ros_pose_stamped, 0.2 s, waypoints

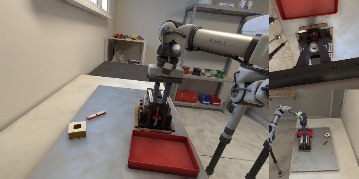R 612 85 151, 0 0 -100, 100 9 0, 23. Base. Camera 706 539 364, 0 -93 -38, -99 -5 10
pose: {position: {x: 0.6122, y: 0.0846, z: 0.1512}, orientation: {x: -0.676, y: -0.737, z: 0.001, w: 0.001}}
gripper: {position: 0.0232}
base: {forward: 0.0000, left: 0.0000, turn_left: 0.000}

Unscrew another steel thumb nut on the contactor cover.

pose: {position: {x: 0.6117, y: 0.0833, z: 0.1511}, orientation: {x: -0.597, y: -0.802, z: 0.001, w: 0.001}}
gripper: {position: 0.0332}
